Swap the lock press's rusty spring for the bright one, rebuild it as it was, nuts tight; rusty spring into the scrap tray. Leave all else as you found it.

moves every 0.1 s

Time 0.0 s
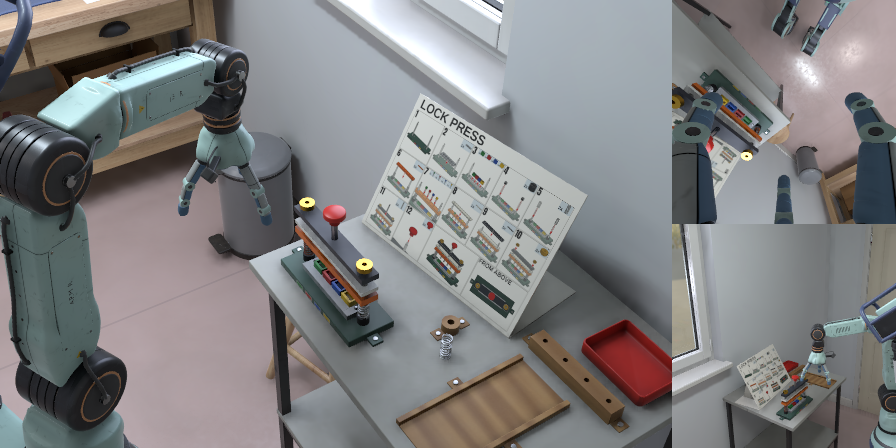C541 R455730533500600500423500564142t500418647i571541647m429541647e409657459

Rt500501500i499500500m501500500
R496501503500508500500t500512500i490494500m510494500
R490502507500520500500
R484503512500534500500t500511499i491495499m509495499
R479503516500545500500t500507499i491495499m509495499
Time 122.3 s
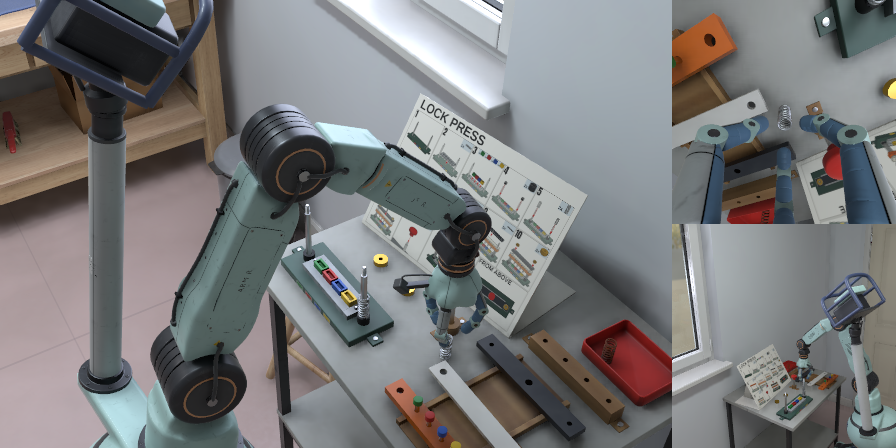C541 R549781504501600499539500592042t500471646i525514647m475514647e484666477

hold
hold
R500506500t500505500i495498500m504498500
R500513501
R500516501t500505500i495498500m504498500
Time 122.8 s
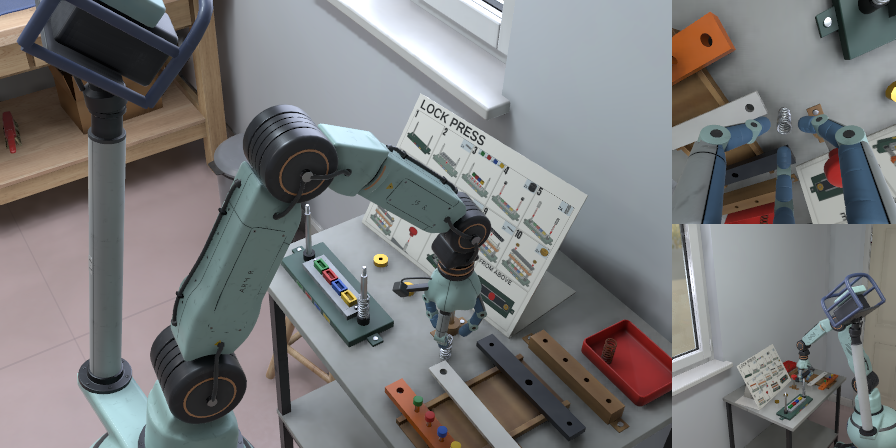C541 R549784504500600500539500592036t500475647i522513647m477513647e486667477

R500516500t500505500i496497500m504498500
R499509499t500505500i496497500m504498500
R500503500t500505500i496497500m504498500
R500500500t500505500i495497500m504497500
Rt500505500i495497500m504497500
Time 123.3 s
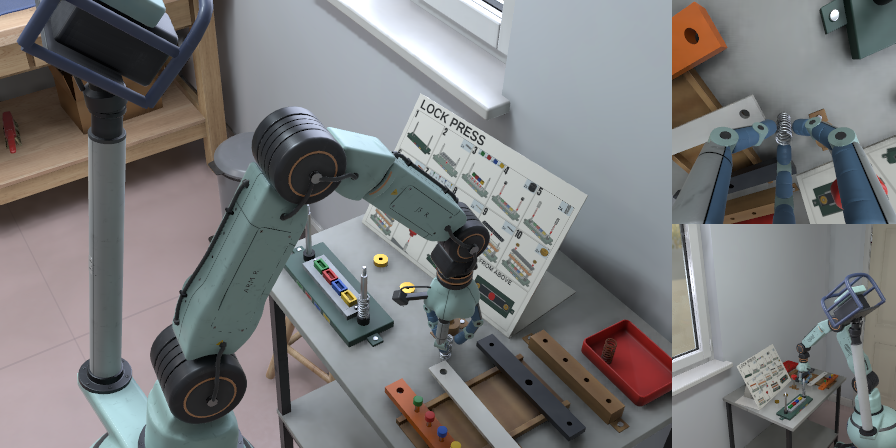C541 R549788504500600500539500592022t500482647i516509647m482510647e488668478

Rt500505500i495497500m504497500
Rt500503500i497499500m505498500
Rt500502499i496498498m504498498
Rt500505497i492495495m508496496
Rt500509495i488493492m511493493
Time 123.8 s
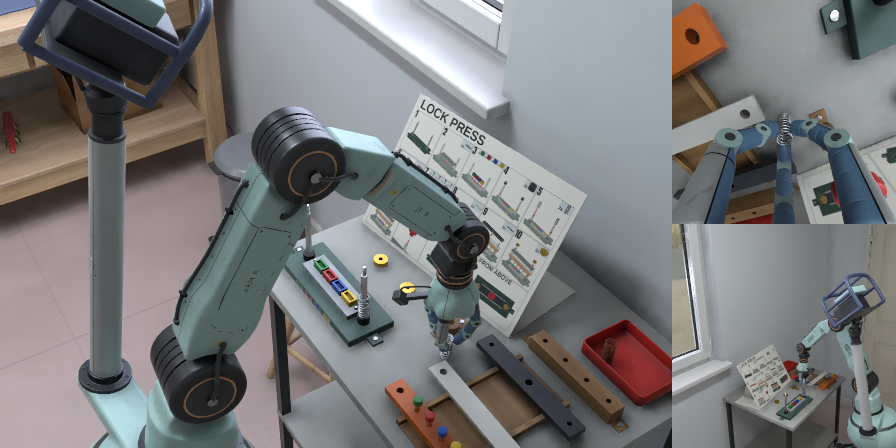C541 R548788504500600500539500592017t500484647i514508647m485509647e488668478

Ri489494493
Ri489494494
Rm510494495
R500499500
R500494500
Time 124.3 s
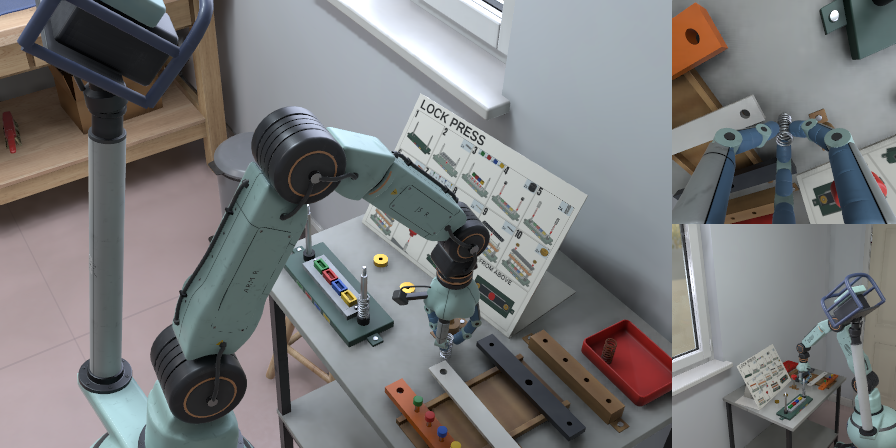C541 R548787504500600500539500592015t500485646i513507646m485508646e488668478

R499487501500501500500
R493476507501504500500
R485467514500506500500
R476466522500508500500
R470470528500509500500
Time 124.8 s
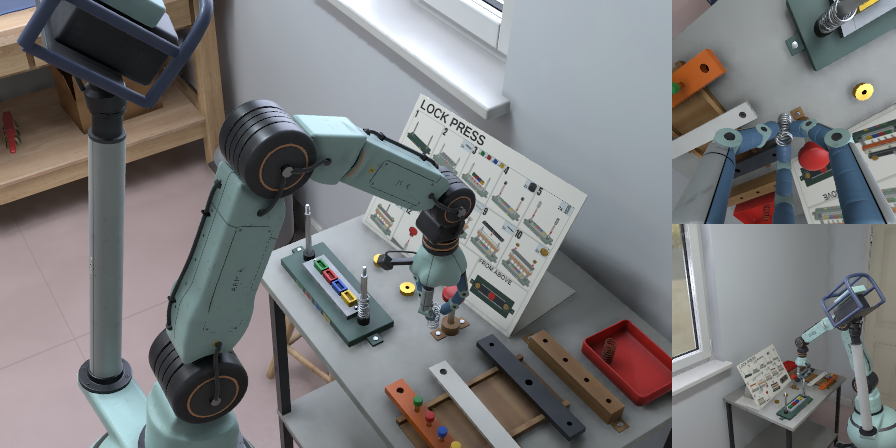C541 R541773512501600500548500588015t500485646i513507646m485508646e478663475

R467474532500509501500
R466476533500509501500
R465477534501509501500
R465477533501509501500
R466477533501509501500
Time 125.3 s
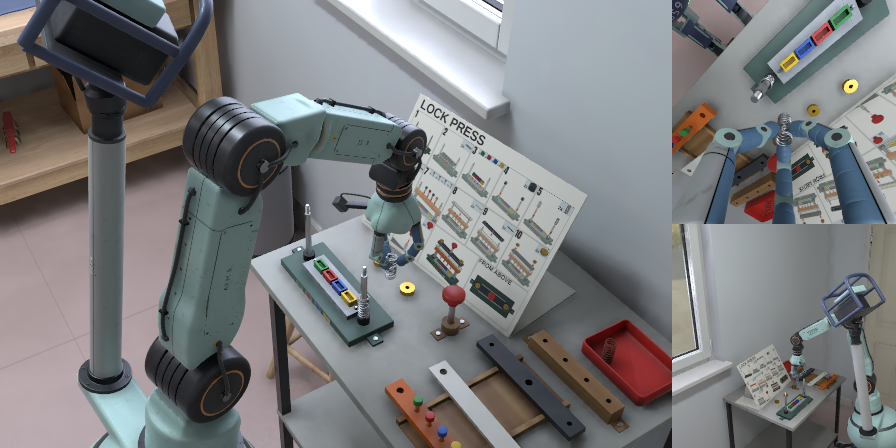C541 R522759530500600500562500578015t500485646i513507646m485508646e468660472

R466477533500509501500
R466477534500509501500
R465477534501509501500
R465477533501509500500i490495495
R466478533500509501500
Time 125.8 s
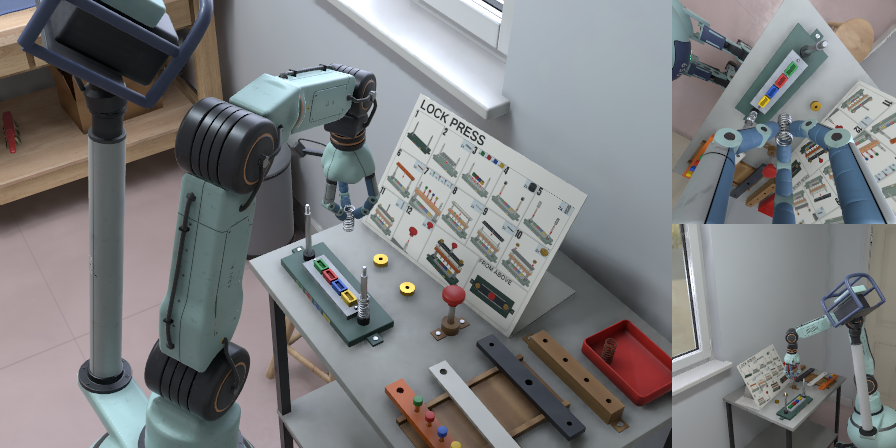C541 R503747548501600500575500566015t500485646i513507646m485508646e466659472

R466480534500509501500
R466483534501509501500
R468493531501508501500
R473504526500507501500
R483512517500505501500
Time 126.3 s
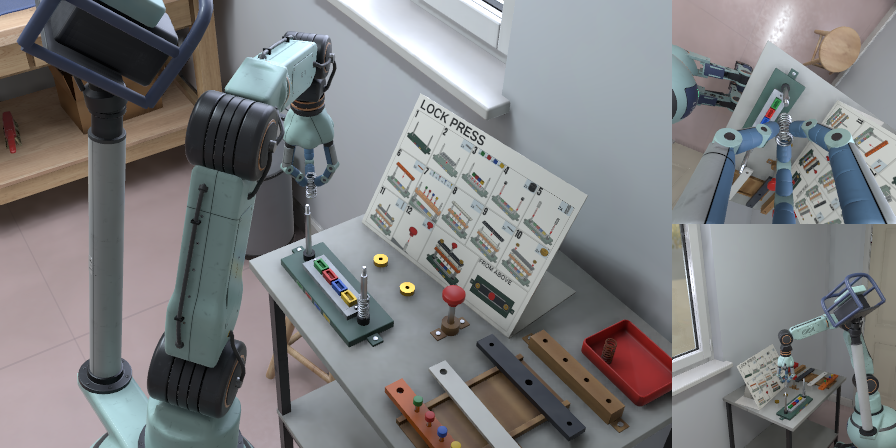C541 R487742563500600499583500555015t500485646i513508646m485508646e467661480

R493515507501504500500
R498510501
hold
hold
Rm509493494
R500501500
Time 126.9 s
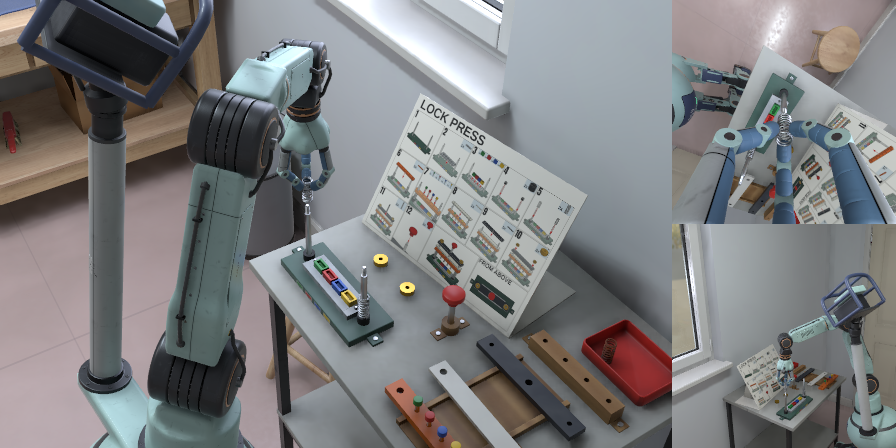C541 R485746565500600500585500552015t500485646i513508646m485508646e467662482

R500502500499500500500
R500504501497500499500
R500509501
R499513500
R500515499
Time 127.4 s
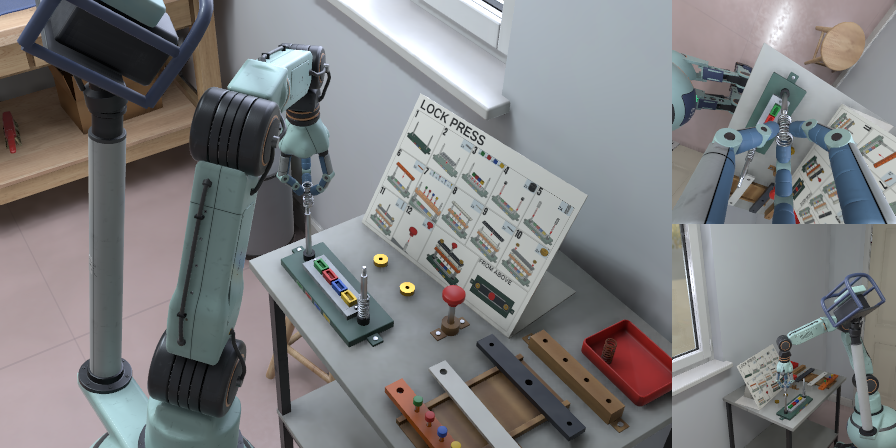C541 R485750565501600497585500552015t500485646i513508646m485508646e467663484

R500514500
R500511500
R500508501
R500504500i491494496
hold
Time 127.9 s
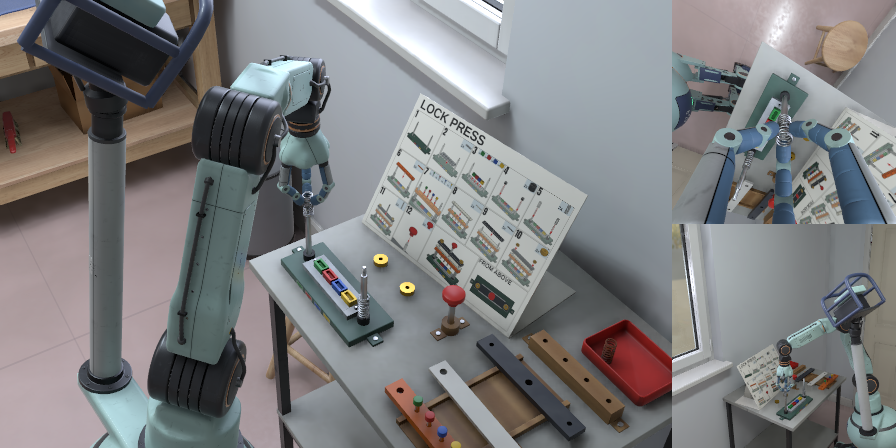C541 R485755565501600498585500552015t500485646i513508646m485508646e468663486

hold
R500510500
R500521500
R500530500
R500535500
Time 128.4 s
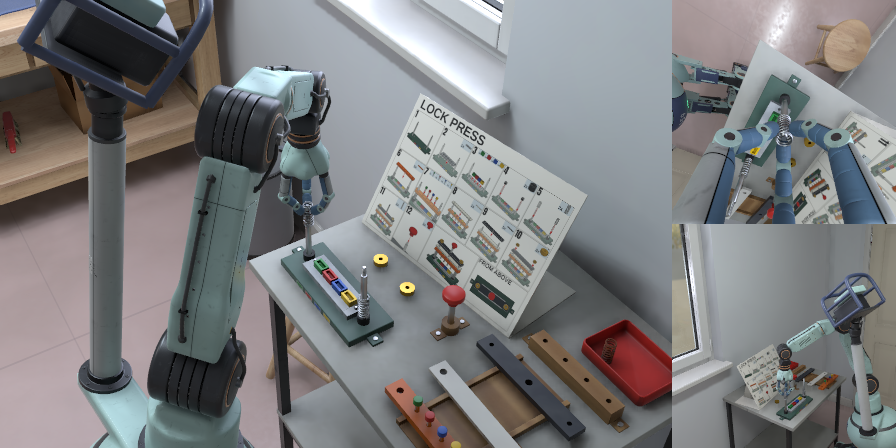C541 R485763565501600497585500552015t500485646i513508647m485508646e468664488

R500538500
R501537500m509494496
R501528500
R500517500
R499509500
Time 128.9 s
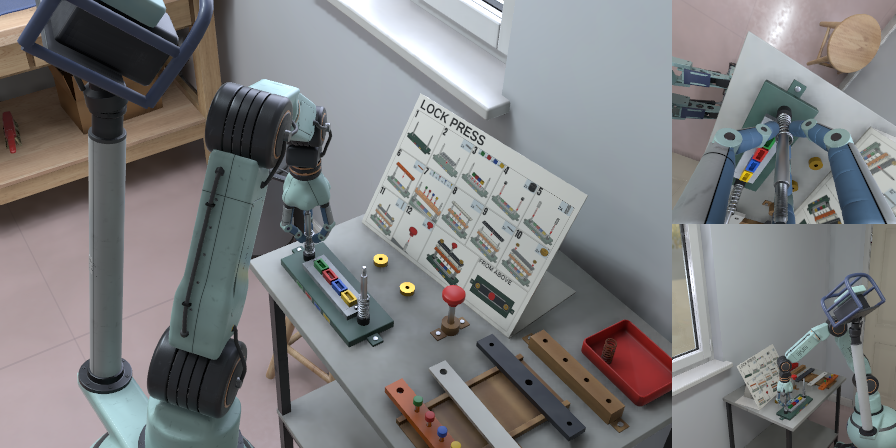C541 R485779565501600497585501552015t500485646i513508647m485508646e471668495

hold
R500501500
hold
Rt500507497i493495496m508496496
R500500500t500502499i498498499m503498499
Rt500499500i501501500m499500500
Rt500497500i503502500m497501500
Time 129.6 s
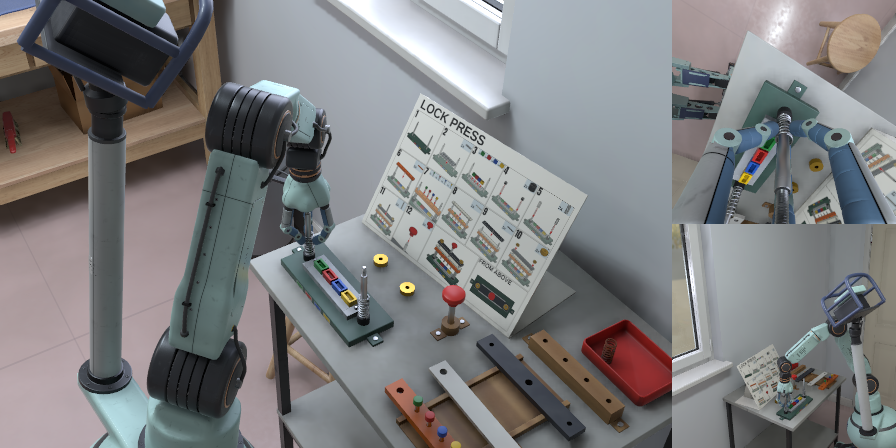C541 R485780565501600498585500552017t500484646i514508647m484509646e471668495

R500498500t500495500i504503500m495502500
R500490500t500482500i516509500m485509500
R500479500t500472500i524514500m477514500
R500468500m481512500
R500461500
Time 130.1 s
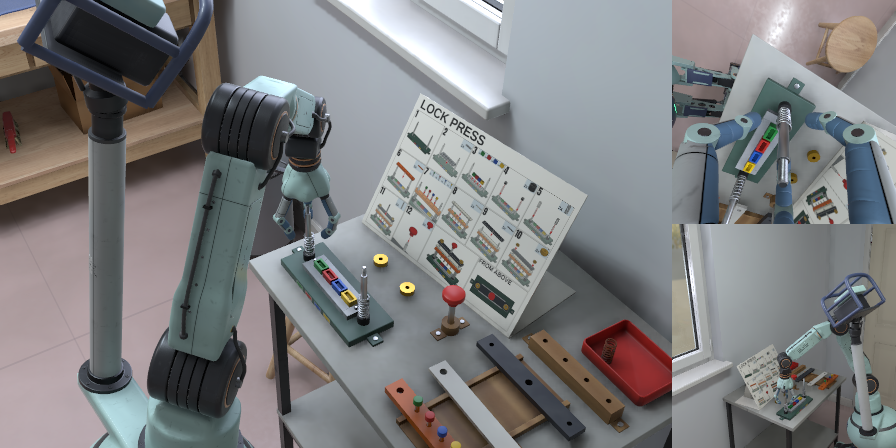C541 R485772565501600498585500552065t500458647i535520647m465520647e469666492

R500458500
R501462499
R506472492
R514485483
R523498473
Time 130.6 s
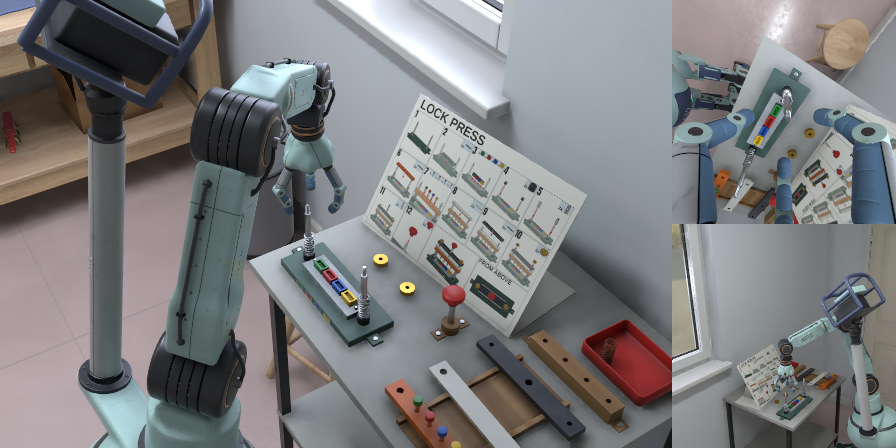C541 R488755561501600498585500552076t500454646i540523647m460523646e468662483

R529506465500500500500
R532510460
R531511459
R530511459500500500500
R529511458
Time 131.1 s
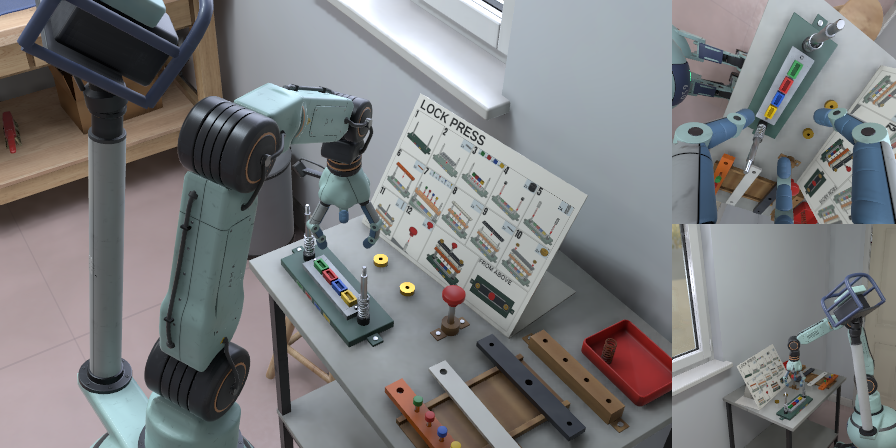C541 R505760540500600499585500552076t500454646i540523647m460523646e466659472

R528511457
R527511457
R526511456
R525511455
R524511455500500499500
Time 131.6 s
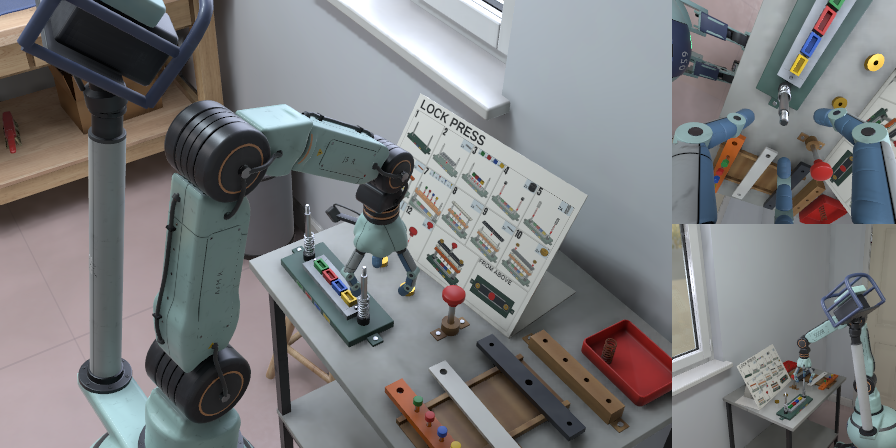C541 R518765519500600499585500552076t500454646i540523647m460523646e463658467

R522511455
R522512454
R522512453
R519511453
R518511453
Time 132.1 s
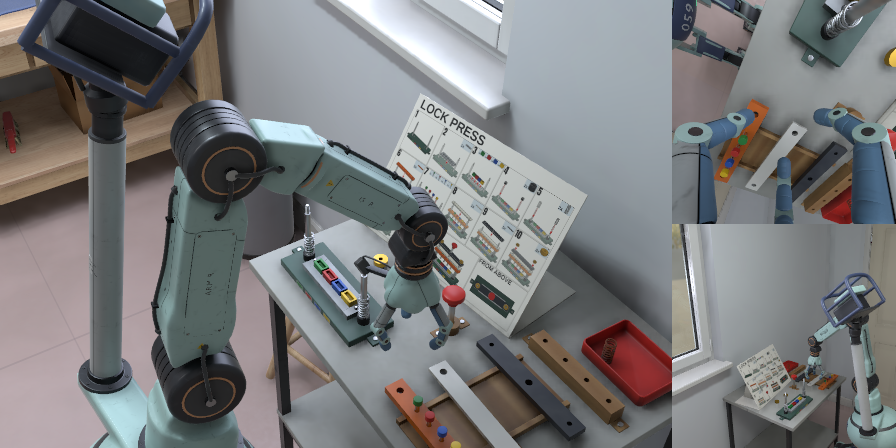C541 R531772491500600500585500552076t500454646i540523647m460523646e464658468

R517511452499500500500
R517511451
R516511453
R514510457500500500500
R510508466
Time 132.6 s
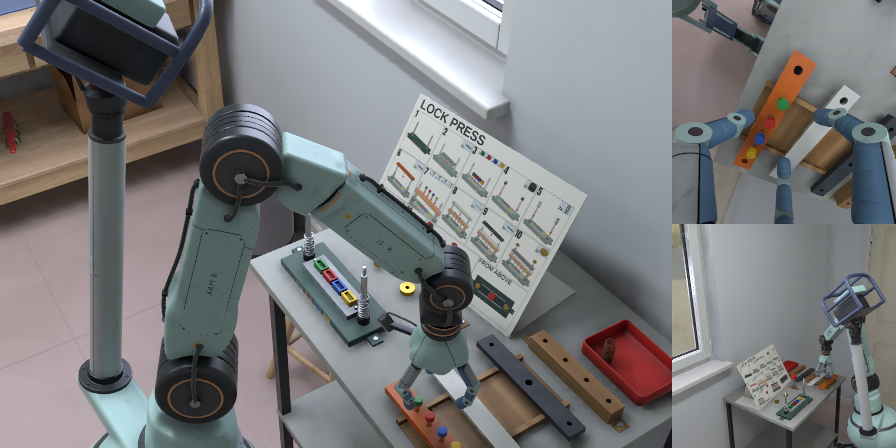C541 R540778465500600501585500552076t500454646i540523647m460523646e472660468

R506505478
R502502491
R501501498
R500500500
R500500500
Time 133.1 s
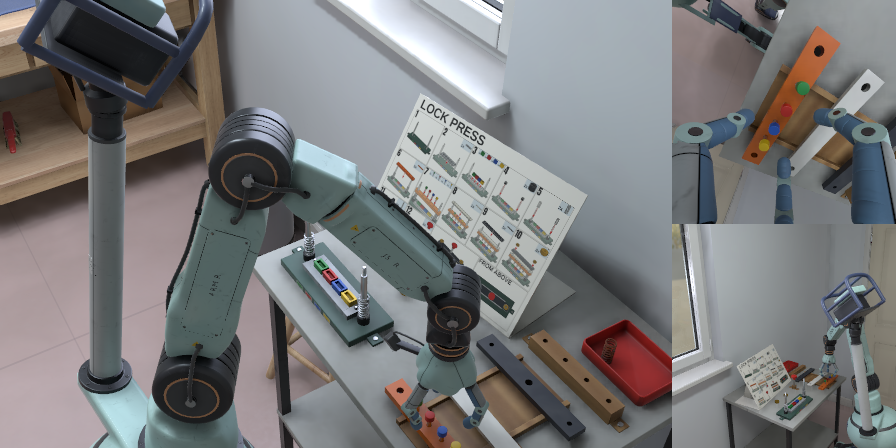C541 R541779459500600501585500552076t500454646i540523647m460523646e474661467

R500501500
R500508500
R500517500
R501525501
R501529501
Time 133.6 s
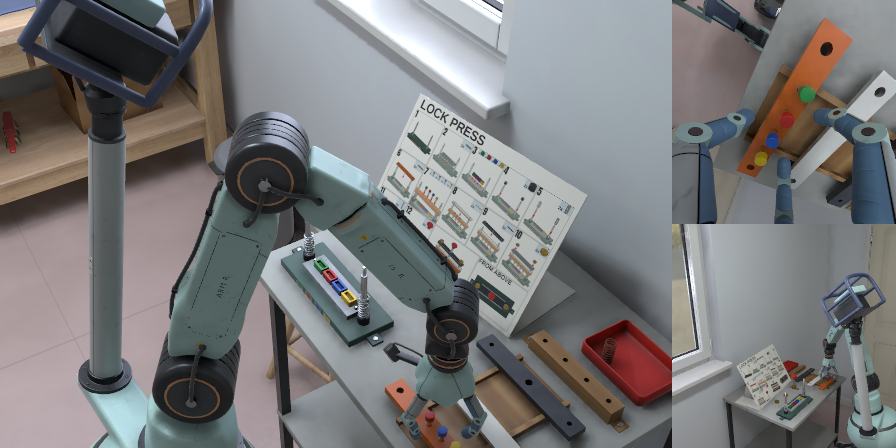C541 R541787460500600500585500552076t500454646i540523647m460523646e479662467

R500525500
R498517499
R498508499
hold
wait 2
Rt500514501i498499500m502499500
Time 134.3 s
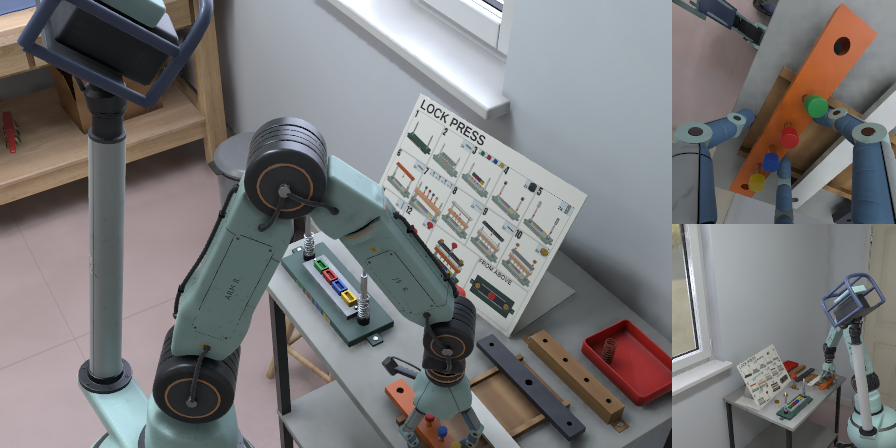C541 R541794459500600500585500552076t500454646i540523647m460523646e485664467

Rt500508504
Rt500511502
Rt500514500
Rt500517498
Rt500516497
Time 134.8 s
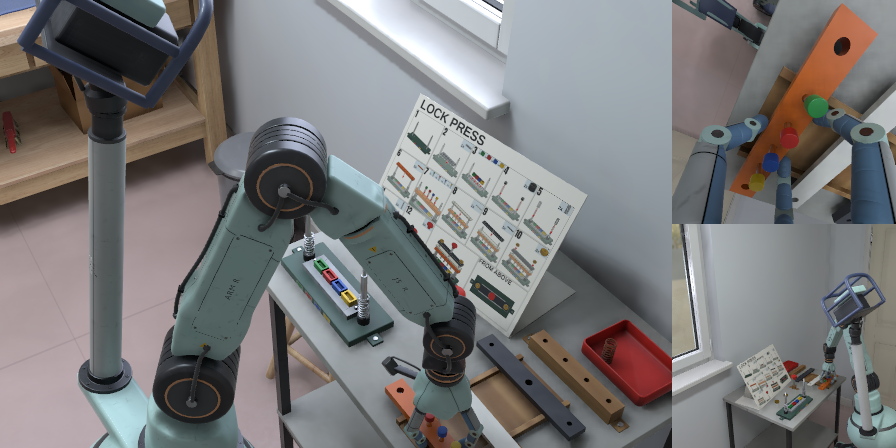C541 R541794459500600500585500552061t500473649i538522647m462522646e485664467

Rt500516496i499499500m501499500
Rt500516496i498497500m501497500
R500500500t500515497i498493500m502494501
Rt500516496i497489499m502490500
Rt500517495i497485499m503486500
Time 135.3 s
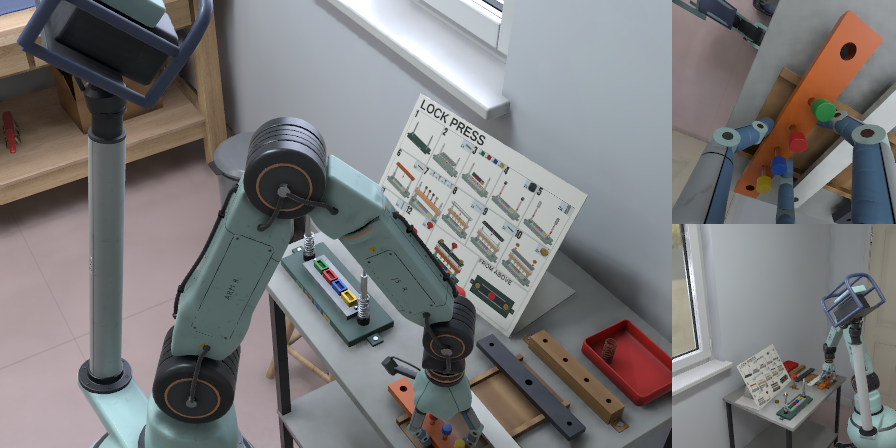C541 R541793459500600500585500552059t500479649i538526647m462526647e484664467

Ri495484498m504484498
R500500500i493483497m505484497
R500497500499500501500
R500492500499500502500
R501486500498500503500
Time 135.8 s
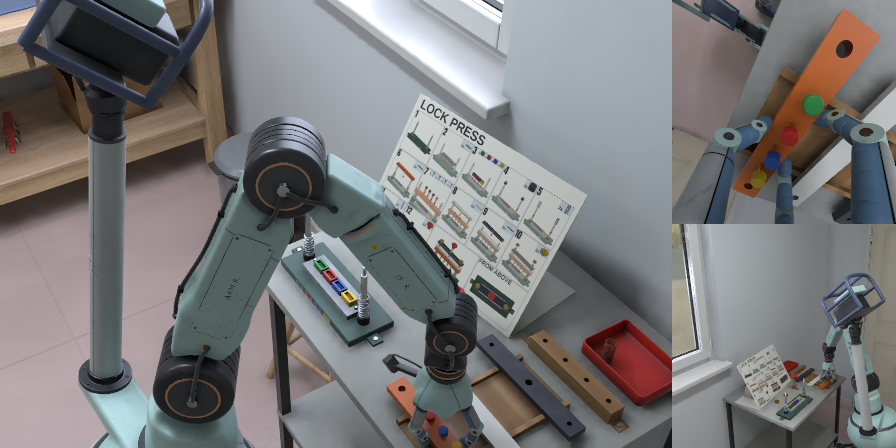C541 R541792459498600499585502552058t500476651i538522647m463522647e484664467

R500480501498500503500
R494472508
R486467516
R476467525
R470472534
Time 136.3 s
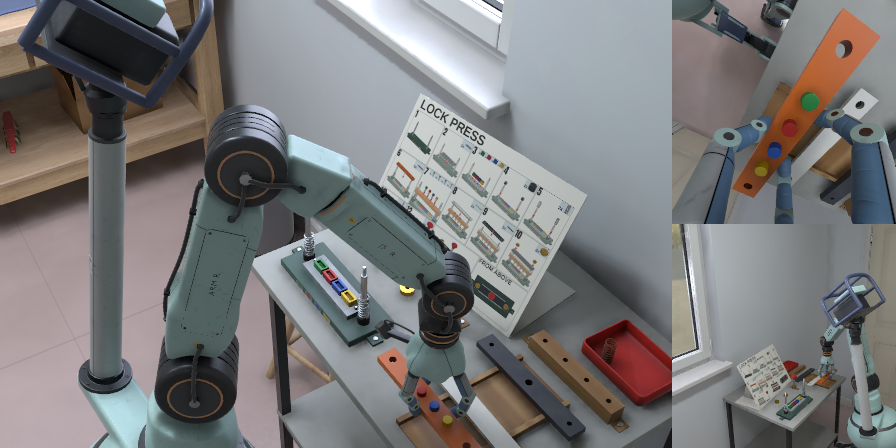C541 R535777466496600497585505552058t500476651i538522646m463522647e470659468

R469476539500500501500
R469479541
R470480543
R471480545
R473479546
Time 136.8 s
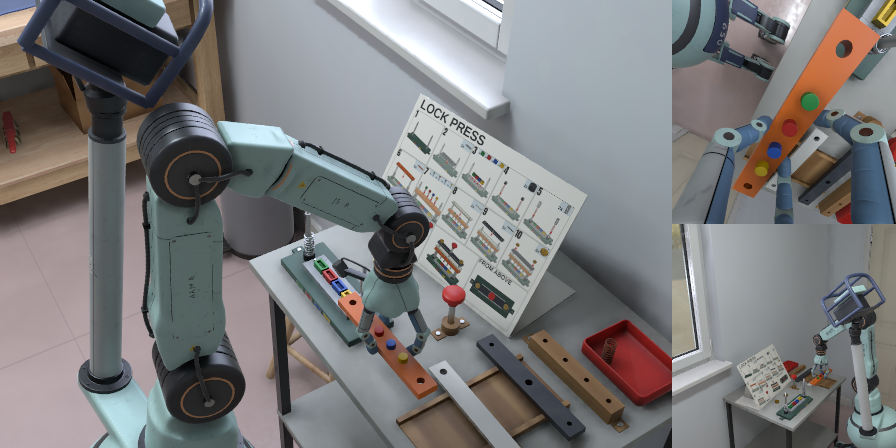C541 R519766488496600496585506552058t500476651i538522646m463522647e453657463

R475479546
R477479548
R478479550
R481480550
R483480550
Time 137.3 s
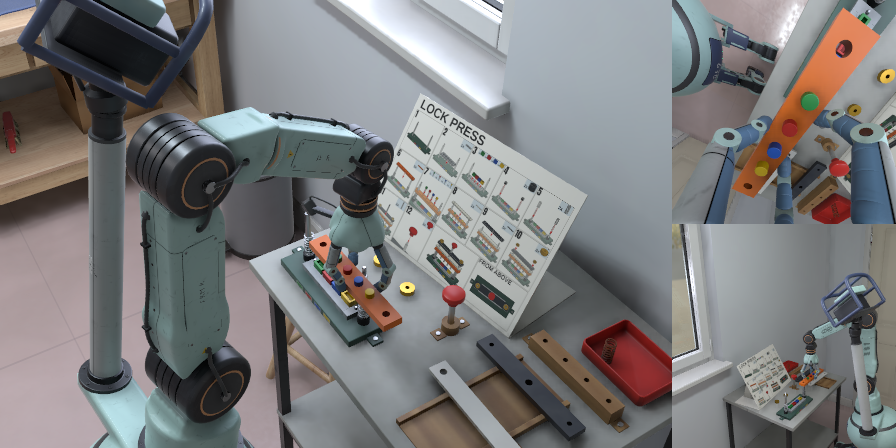C541 R506755514496600496585505552058t500476651i538522646m463522647e454657458

R484481551
R486484553
R489494550
R492505544
R495513529
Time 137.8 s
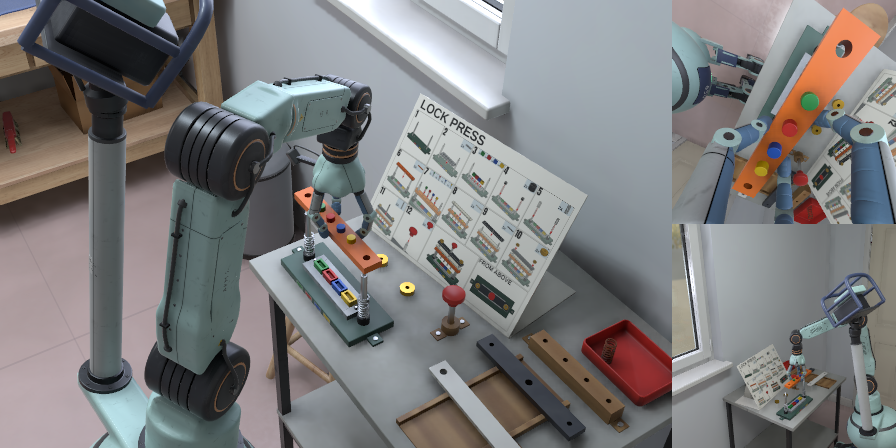C541 R500750538496600496585506552058t500476651i538522646m463522647e464659469

R498516513
R499511504
R500504501
hold
hold
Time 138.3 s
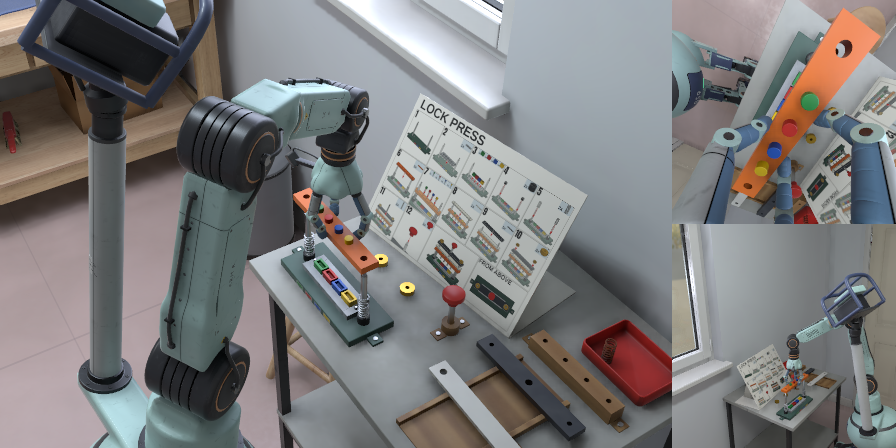C541 R499755543495600497585506552058t500476651i538522646m463522647e466659473

R500501500
R501503501
R501507501
R500510500
R500511500
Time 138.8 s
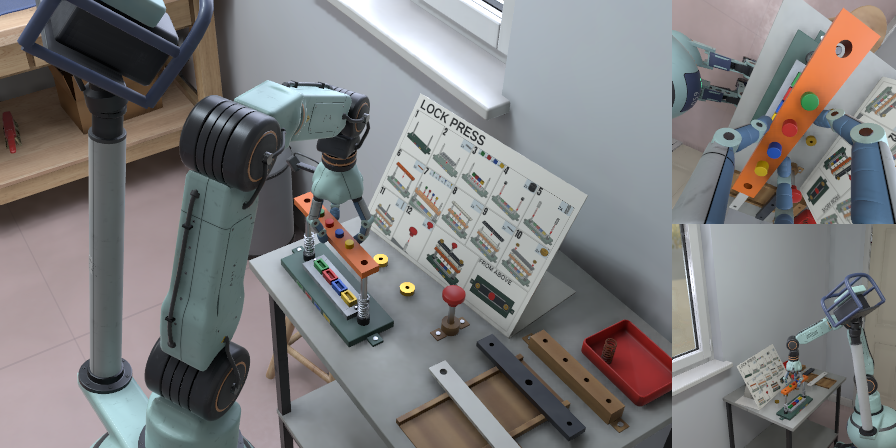C541 R499758544495600497585506552058t500476651i538522646m463522647e467660474

R500510500
R500509500
R500506500
R500502500
R500500500
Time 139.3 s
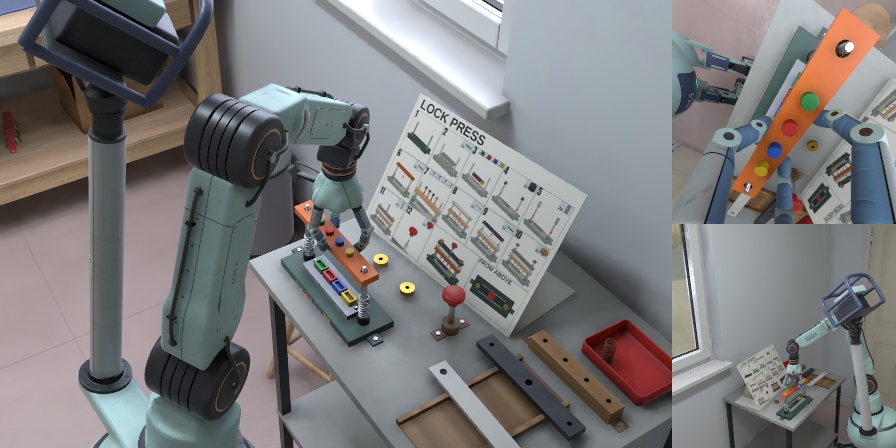C541 R499763544495600497585506552058t500476651i538522646m463522647e468660476

hold
hold
R500506500
R500514500
R500522500
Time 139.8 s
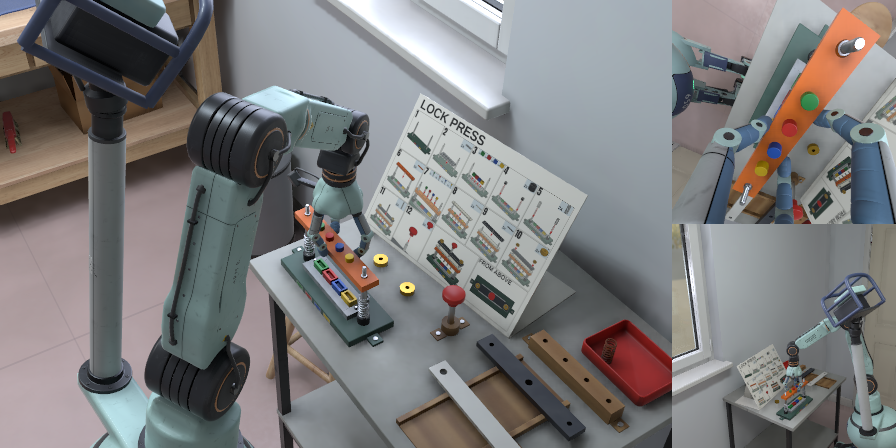C541 R499768544495600497585506552058t500476651i538522646m463522647e469661477

R500525500
R500519500
R500512500
R500505500
hold
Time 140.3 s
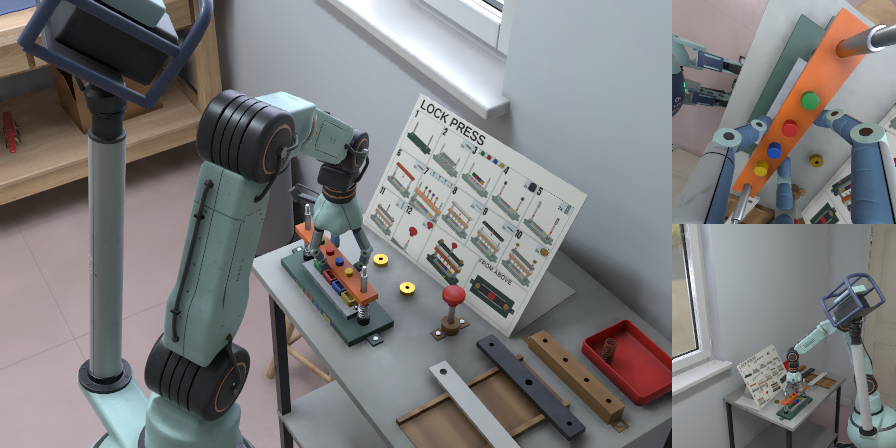C541 R499776544495600497585506552058t500476651i538522646m463522647e471663481

hold
Rt500515495i500499500m500499500
Rt500505499i500499500m500499500
R501500500t500499500i501500500m499500500
R502500501t500496500i503500500m497500500
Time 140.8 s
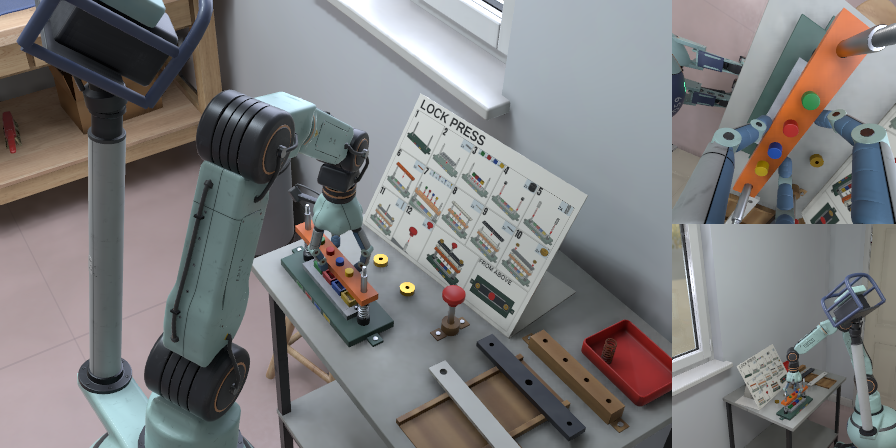C541 R499776544495600497585506552061t500474652i538524647m462524647e471663481

R502500501t500495499i504501500m495501500
R502499501t500477495i515507500m485507500
R502495501t500472493i513507500m487507500
R501491501501500499500t500482495i507504500m494503500
R500485500502500497500t500497499i498499500m502499500
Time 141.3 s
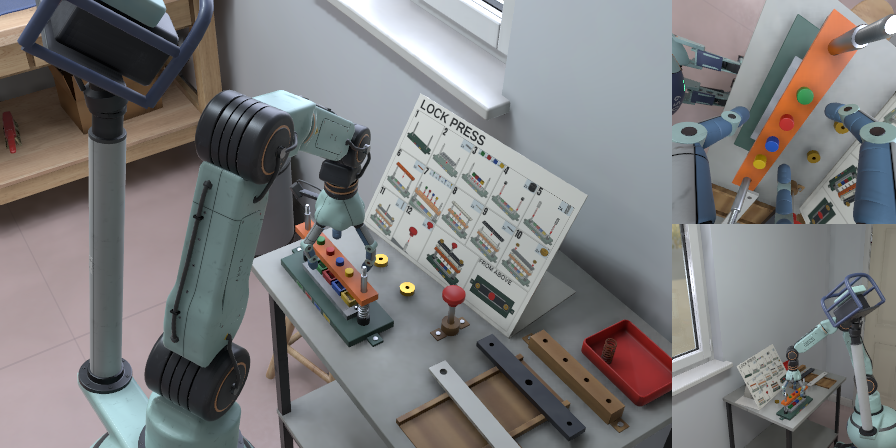C541 R500773544496600498585504552097t500448646i551529647m450529647e471662481

R501479498503500496500t500505501i493496500m507496500
R506477492502500497500i492495500m508495500
R512480485i492495500m508495500
R521492474t500501500
R529504465
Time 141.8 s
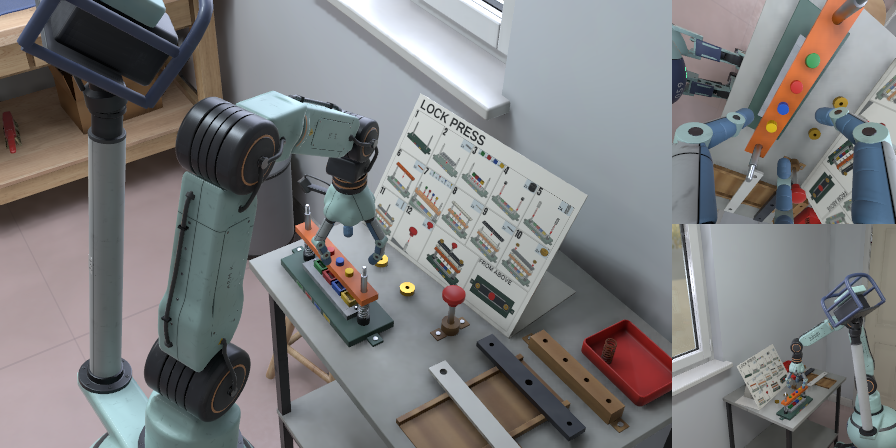C541 R507765536500600501585500552078t500453647i541524647m459523647e466659472

R532511461
R531513461499501500500
R532515461499501499500
R532515461
R531515462
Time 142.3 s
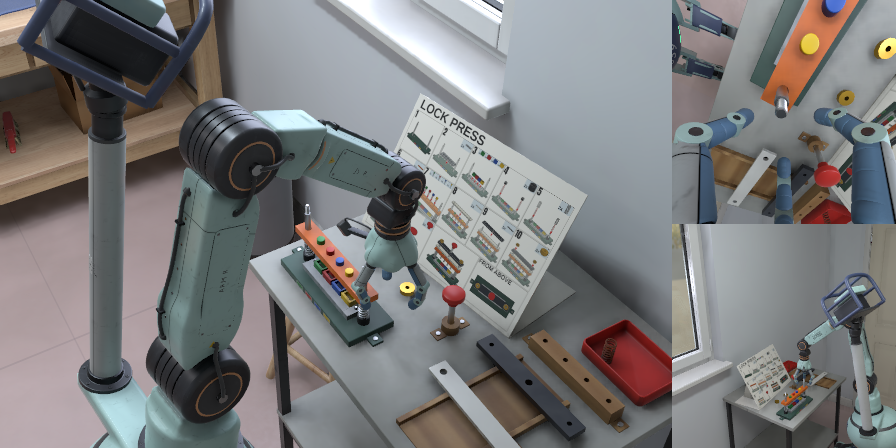C541 R523771517500600501586500551077t500454647i540523647m460523647e467659470

R531515461
R532516461499501500500
R532515462
R532515461499501499500
R532516461
